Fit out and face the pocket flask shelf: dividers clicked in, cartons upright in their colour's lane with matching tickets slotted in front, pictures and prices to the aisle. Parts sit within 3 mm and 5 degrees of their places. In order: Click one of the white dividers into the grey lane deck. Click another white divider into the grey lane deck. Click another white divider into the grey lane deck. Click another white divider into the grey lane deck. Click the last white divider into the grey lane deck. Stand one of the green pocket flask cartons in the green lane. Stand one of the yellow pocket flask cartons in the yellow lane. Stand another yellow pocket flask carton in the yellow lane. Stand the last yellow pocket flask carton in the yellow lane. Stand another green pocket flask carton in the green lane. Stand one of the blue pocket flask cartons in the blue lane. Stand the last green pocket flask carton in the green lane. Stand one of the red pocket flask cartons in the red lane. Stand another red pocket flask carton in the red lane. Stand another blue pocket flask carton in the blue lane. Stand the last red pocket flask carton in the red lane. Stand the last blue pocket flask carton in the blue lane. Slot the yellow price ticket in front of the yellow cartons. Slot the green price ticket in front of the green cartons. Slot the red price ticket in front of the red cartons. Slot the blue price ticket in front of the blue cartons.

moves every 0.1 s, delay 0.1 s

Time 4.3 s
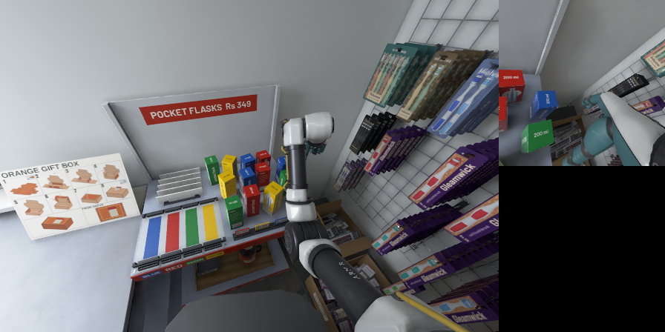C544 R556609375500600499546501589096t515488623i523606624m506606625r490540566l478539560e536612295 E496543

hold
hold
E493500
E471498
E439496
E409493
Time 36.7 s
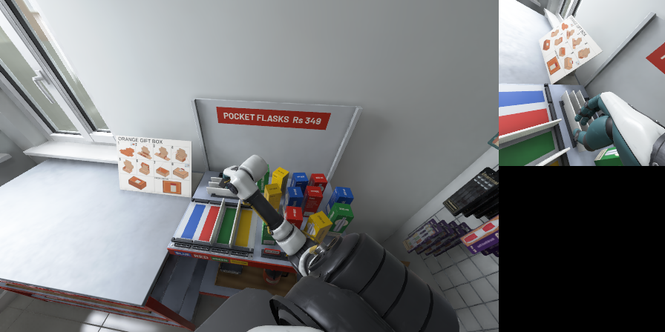C541 R480634370491599506445490583012t515534624i524560626m506561626r490540566l479539559e543630294 E460540

R489513551502531498500
R490519549502530498500
R490522546502528498500
R491524540502525498500
R493523531502521498500
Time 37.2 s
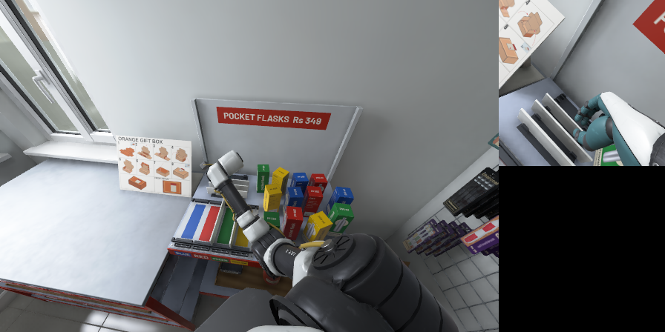C541 R476642395498599511493489599012t515534624i524560626m506561626r490540566l479539559e516627299 E460540

R495520520501515499500
R497515510501510499500
R499509502501505499500
hold
R500500498
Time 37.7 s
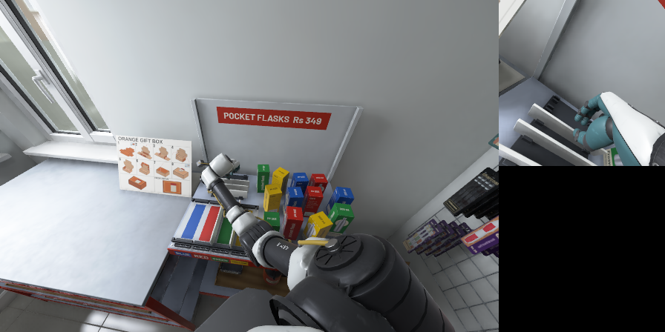C541 R474650403502599512513488598012t515534624i524560626m506561626r490540566l479539559e507622303 E460540

R500499499500500500500
hold
R500499499
R500505498
R500511498
